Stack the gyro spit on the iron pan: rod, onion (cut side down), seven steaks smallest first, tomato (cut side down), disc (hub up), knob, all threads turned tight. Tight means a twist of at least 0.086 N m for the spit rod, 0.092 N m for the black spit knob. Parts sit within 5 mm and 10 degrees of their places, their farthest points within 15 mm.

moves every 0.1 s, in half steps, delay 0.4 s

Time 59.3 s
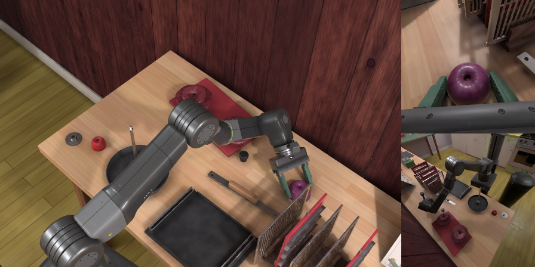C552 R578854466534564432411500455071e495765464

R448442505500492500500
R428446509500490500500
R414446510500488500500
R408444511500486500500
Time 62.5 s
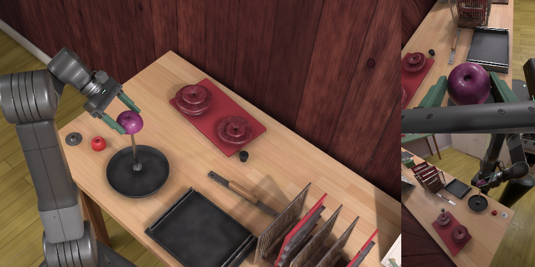C552 R452790484569564466456500410071e414700428

R505500497
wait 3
R500502498
R498506498
R498510498
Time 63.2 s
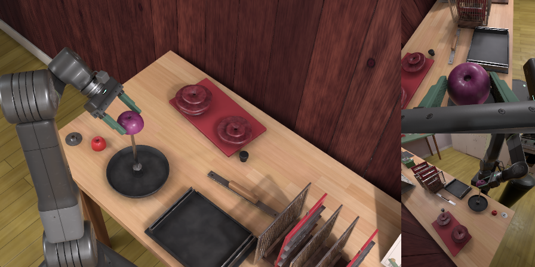C552 R452790484569564466456500410071e414700429

R500510498
R500510498
R500510498
R500510498
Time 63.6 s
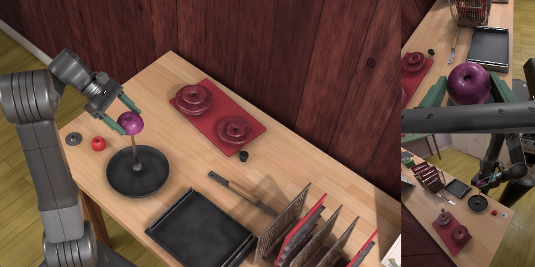C552 R452791484569564466456500410071e414700429

R500510498
R500510498
R500510498
R500510498
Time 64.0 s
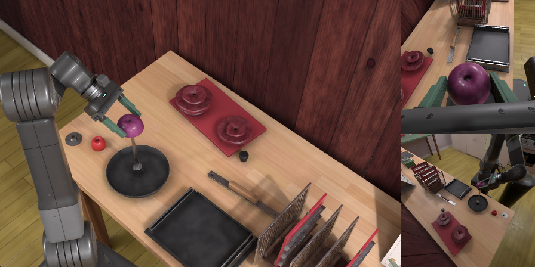C552 R452794484569564466456500410071e413701430

R500498498
hold
hold
hold
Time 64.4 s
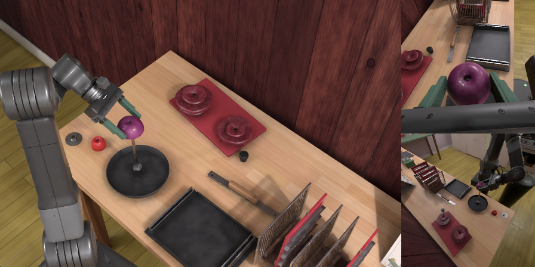C552 R452795484569564466456501410071e413701432

hold
hold
R502500498500500500516
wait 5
R500494498
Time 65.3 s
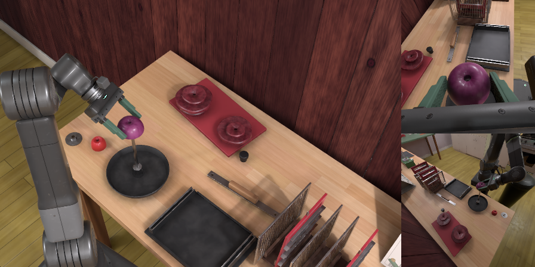C552 R452795484569564466456500410071e413701432

R500482498
R500468498
R503460497
R503460497500500500460
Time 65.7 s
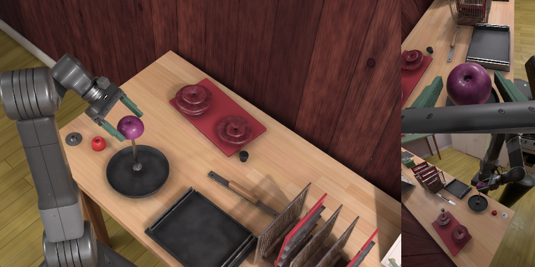C552 R452795484569564466456500410087e413701432

R502470498500500500460
R502480498500500500460
hold
R500498498500500500460
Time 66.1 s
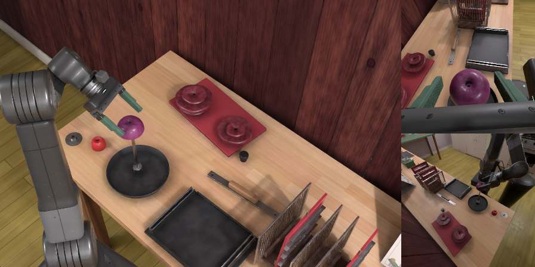C552 R452788484569564466456500410087e414700428

R500500500500500500465
hold
R500500498
R501508496
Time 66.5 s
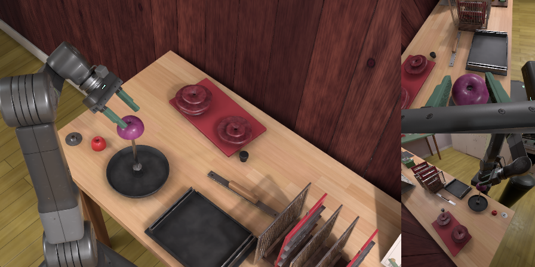C552 R453785484569564466456500410046e414699426

R500520498
R500532498
R500542498
R502570498
